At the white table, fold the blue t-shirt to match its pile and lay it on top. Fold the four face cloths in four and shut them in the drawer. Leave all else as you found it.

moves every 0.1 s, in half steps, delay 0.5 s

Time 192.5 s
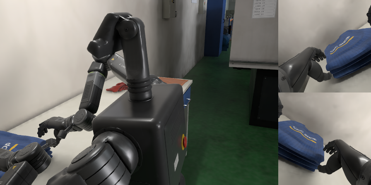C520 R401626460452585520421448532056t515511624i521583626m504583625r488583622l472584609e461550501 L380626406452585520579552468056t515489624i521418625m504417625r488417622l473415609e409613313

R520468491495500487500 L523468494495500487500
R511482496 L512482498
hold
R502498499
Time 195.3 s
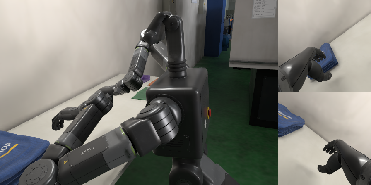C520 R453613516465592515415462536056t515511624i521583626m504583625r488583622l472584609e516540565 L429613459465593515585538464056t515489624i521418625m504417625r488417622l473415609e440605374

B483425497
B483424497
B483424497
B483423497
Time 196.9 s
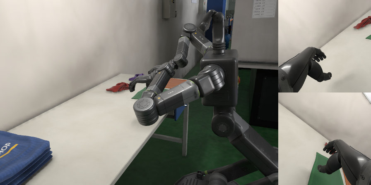C520 R527613623465592516416462539056t515511624i521583626m504583625r488583622l472584609e591540669 L500613566466593516584538461056t515489624i521418625m504417625r488417622l473415609e508605481

B489450498
B490454498
B491458498
B492463498
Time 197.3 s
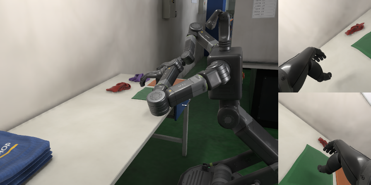C520 R540613642465592516417462540056t515511624i521583626m504583625r488583622l472584609e603540685 L513613585466593516584538460056t515489624i521418625m504417625r488417622l473415609e519605497

B492467499
B493471499
B494475499
B496480499
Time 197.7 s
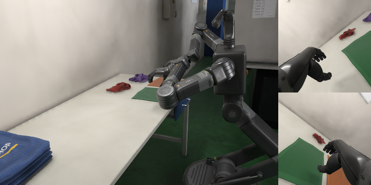C520 R553613659465592516417462540056t515511624i521583626m504583625r488583622l472584609e617540703 L526613603466593516583538460056t515489624i521418625m504417625r488417622l473415609e531605515

B497484499
B498489500
hold
hold
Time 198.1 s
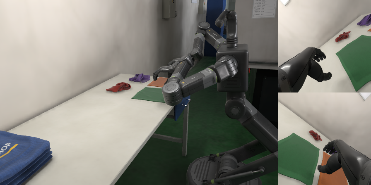C520 R562613671465592516417462541056t515511624i521583626m504583625r488583622l472584609e626540715 L534613614466593516583538459056t515489624i521418625m504417625r488417622l473415609e540605527

hold
hold
hold
hold
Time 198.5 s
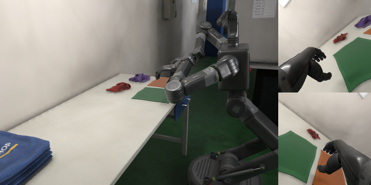C520 R565613676465592516417462541056t515511624i521583626m504583625r488583622l472584609e630540721 L538613620466593516583538459056t515489624i521418625m504417625r488417622l473415609e544605533

hold
R501500497499500498500
R500506496496502495500
R499514494490502493500
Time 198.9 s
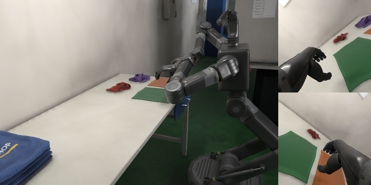C520 R565613675466592517417462541056t515511624i521583626m504583625r488583622l472584609e630540721 L537613619466593517583538459056t515489624i521418625m504417625r488417622l473415609e544605533

R500522489484504490500
R500530485478506486500
R499536478470508483500
R498542472464510479500
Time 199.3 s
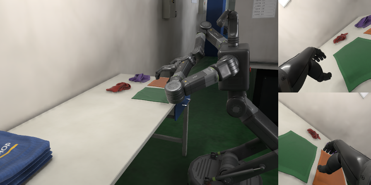C520 R565613675467593516417463541056t515511624i521583626m504583625r488583622l472584609e630540721 L538613619466593517583538459056t515489624i521418625m504417625r488417622l473415609e544605533

R497544464458512475500
R496542456451514474500
R494536448443516475500
R489530441436520474500e492540512
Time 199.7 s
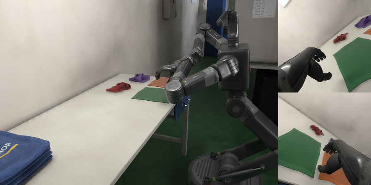C520 R565619672475597505416475548056t515511624i521583626m504583625r488583622l472584609e629542721 L538613619466593517583538459056t515489624i521418625m504417625r488417622l473415609e544605533

R482520436430526472500
R471506432425530475500
R459492433417534476500e492556510
R444476444411540478500e496556511
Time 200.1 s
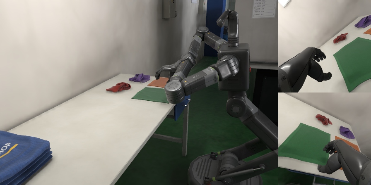C520 R564628663491597476419507558056t515511624i521583626m504583625r488583622l472584609e626549723 L537613619466593517583538459056t515489624i521418625m504417625r488417622l473415609e544605533

R425460459409548482500e498558510
R407448483406556485500e500566509
R390440514404562486500e504568509
R378440551402570487500e505568506
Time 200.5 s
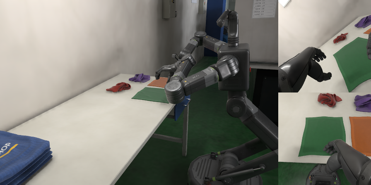C520 R560631648499573432436552557056t515511624i521583626m504583625r488583622l472584609e624558725 L537613619466593517583538459056t515489624i521418625m504417625r488417622l473415609e544605533

R373438583400576488500e506564504
R378430605398582487500
R387416614390582486500
R403402612379578484500
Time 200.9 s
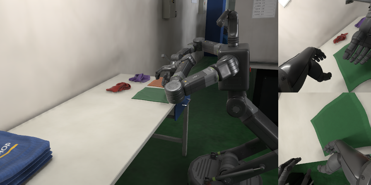C520 R538618641469510405463590522056t515511624i521582626m504583625r488583622l472584609e623574728 L538613619466593517583538459056t515489624i521418625m504417625r488417622l473415609e544605533

R423400603369570482500
R442404594360562482500
R457422585357556483500
R473450576357550485500e471514480
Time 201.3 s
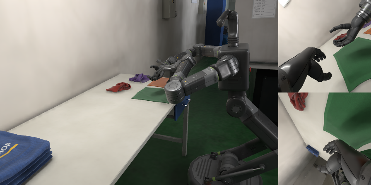C520 R511602662424459450471591470056t515511624i521583626m504583625r488583622l472584609e624585728 L538613619466593517583538459056t515489624i521418625m504417625r488417622l473415609e544605533

R486478566361548484500e473510479
R497502556369546482500e477510482
R507526550377546481500e479512483
R516550545384548480500e484516485
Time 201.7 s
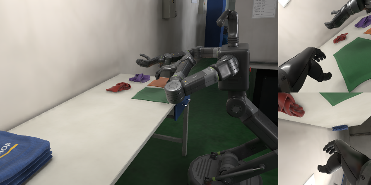C520 R497584686413462532453539421056t515511624i521582626m504583625r488583622l472584609e619588725 L538613619466593517583538459056t515489624i521418625m504417625r488417622l473415609e544605533

R525560541393550478500e487514486
R533570535403550474500e491516489
R539574524415546472500e493518490
R543572518424544473500e494516492
